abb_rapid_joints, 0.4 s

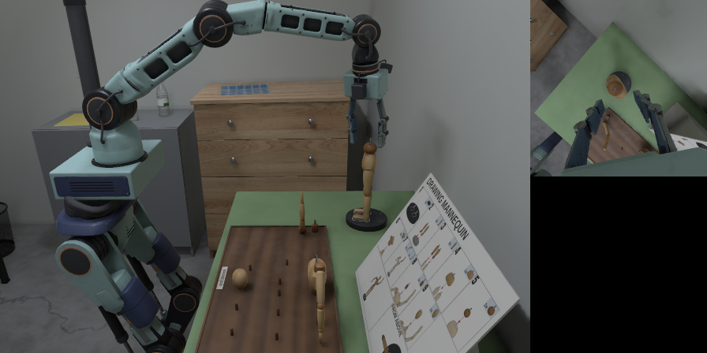R joints 7 52 15 50 -4 74 -55, 708 37 270, 9 14 -99, 85 -53 1, 66. Torso joints 385. Base. Camera 531 -1087 630, -8 92 -38, 100 7 -4
MoveAbsJ [6.8,51.7,15.5,50.0,-4.4,73.6,-54.8], vmax, fine, tool0;
g_MoveTo 66.2;
Set_torso [384.7];
Set_base [0.0,0.0,0.0];

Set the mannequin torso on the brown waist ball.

MoveAbsJ [13.6,45.1,12.2,68.5,-2.4,61.2,-48.2], vmax, fine, tool0;
g_MoveTo 87.3;
Set_base [0.0,-0.1,0.0];
